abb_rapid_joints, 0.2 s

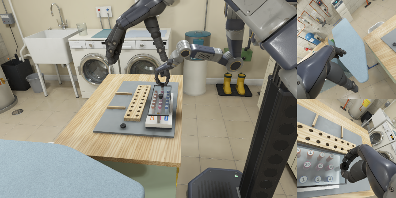R joints 101 17 -116 114 -8 -78 42, 420 -225 113, 0 1 -100, 93 -38 0, 20, tips 14 29 124, 24 64 125, 6 63 125, -10 42 56, -22 41 51. L joints 81 90 -49 106 86 -96 23, 419 362 471, 0 0 -100, -100 0 0, 96, tips 15 12 123, 21 -106 124, 4 -106 125, -13 -107 122, -28 -104 102. Torso joints 684. Base. Camera 321 816 627, 15 -85 -50, -99 -15 -5
T_ROB_R: MoveAbsJ [100.9,17.1,-115.7,113.9,-8.3,-77.7,41.9], vmax, fine, tool0;
T_ROB_R: g_MoveTo 20.0;
T_ROB_R: Set_thumb [13.9,28.7,123.8];
T_ROB_R: Set_index [23.7,64.3,124.6];
T_ROB_R: Set_middle [6.1,63.2,124.9];
T_ROB_R: Set_ring [-9.9,42.1,56.5];
T_ROB_R: Set_little [-21.6,41.5,51.2];
T_ROB_L: MoveAbsJ [81.3,90.2,-48.6,105.9,86.4,-96.0,22.6], vmax, fine, tool0;
T_ROB_L: g_MoveTo 96.0;
T_ROB_L: Set_thumb [15.1,12.0,123.1];
T_ROB_L: Set_index [21.1,-105.7,124.2];
T_ROB_L: Set_middle [4.0,-106.2,125.3];
T_ROB_L: Set_ring [-12.5,-106.9,121.5];
T_ROB_L: Set_little [-28.1,-104.4,102.2];
Set_torso [684.5];
Set_base [0.0,0.0,0.0];

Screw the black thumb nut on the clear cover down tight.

T_ROB_R: MoveAbsJ [88.4,6.7,-104.9,110.1,-25.3,-88.3,56.8], vmax, fine, tool0;
T_ROB_R: g_MoveTo 5.1;
T_ROB_R: Set_thumb [18.1,49.8,117.8];
T_ROB_R: Set_index [22.4,57.1,122.0];
T_ROB_R: Set_middle [5.8,53.6,121.1];
T_ROB_R: Set_ring [-9.9,43.1,55.5];
T_ROB_R: Set_little [-21.3,41.5,51.1];
T_ROB_L: MoveAbsJ [81.2,90.1,-48.7,105.7,86.4,-95.9,22.5], vmax, fine, tool0;
Set_base [0.1,0.0,0.0];
